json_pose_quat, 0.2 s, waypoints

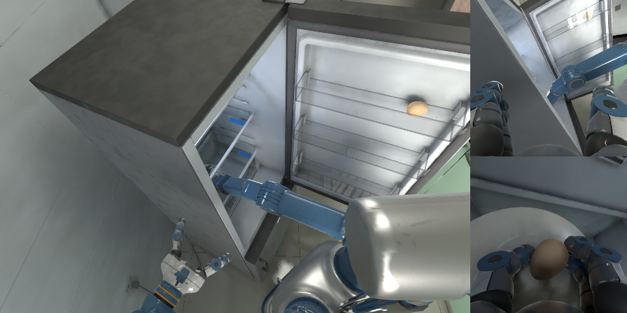R 769 6 73, 82 10 -57, 27 -94 21, 36, tips 0 -29 115, 15 30 117, -16 29 117. L 328 202 532, 32 -94 -12, -89 -26 -36, 115, tips 0 72 116, 15 -71 117, -15 -71 117. Camera 71 181 1168, 51 -27 -82, -64 -75 -15
{"right": {"position": [0.769, 0.006, 0.073], "rotation": [0.032, 0.869, 0.171, 0.463], "gripper": 0.036, "thumb": [0.000, -0.029, 0.115], "index": [0.015, 0.030, 0.117], "middle": [-0.016, 0.029, 0.117]}, "left": {"position": [0.328, 0.202, 0.532], "rotation": [0.279, 0.516, -0.539, 0.604], "gripper": 0.115, "thumb": [0.000, 0.072, 0.116], "index": [0.015, -0.071, 0.117], "middle": [-0.015, -0.071, 0.117]}}

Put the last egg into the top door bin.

{"right": {"position": [0.763, 0.005, 0.082], "gripper": 0.021, "thumb": [0.000, -0.024, 0.113], "index": [0.015, 0.026, 0.115], "middle": [-0.015, 0.025, 0.115]}, "left": {"position": [0.327, 0.202, 0.533]}}
